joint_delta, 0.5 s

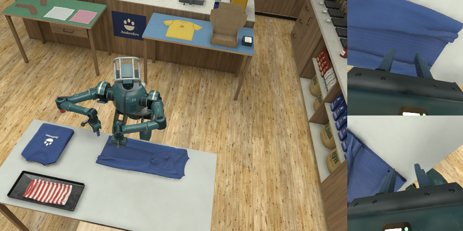R joints 90 55 -77 131 -87 95 112, 352 -176 900, 10 6 -99, -58 -81 -10, 44. L joints 109 22 -101 92 -72 86 69, 459 53 924, -1 0 -100, 1 -100 0, 48. Torso joints 277. Base. Camera 1533 531 2618, -66 -6 -75, -18 98 7

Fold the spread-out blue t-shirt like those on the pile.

R491407480487502506407500 L459362498335488491475500
